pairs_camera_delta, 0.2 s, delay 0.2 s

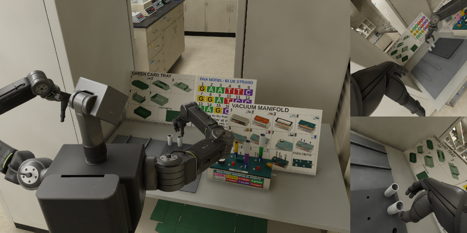R 25 81 1597, 4 86 50, -41 -44 80, 41, tips 12 12 105, 20 66 106, 5 66 105, -8 34 55, -18 32 50. L -420 -10 1261, 4 86 50, -46 46 -76, 81, tips 13 10 103, 18 -89 104, 3 -90 105, -11 -90 102, -24 -88 86. Base. Camera 1780, -4 -86 -50

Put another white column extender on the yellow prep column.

R: position x=-1 y=+19 z=+9 grip=-8 thumb thumb_x=+0 thumb_y=+5 thumb_z=+0 index index_x=+0 index_y=-5 index_z=+0 middle middle_x=+0 middle_y=-5 middle_z=+0 little little_x=+0 little_y=+0 little_z=+0 | L: position x=+0 y=+0 z=+0 | base forward=+0 left=+0 turn_left=+0.0
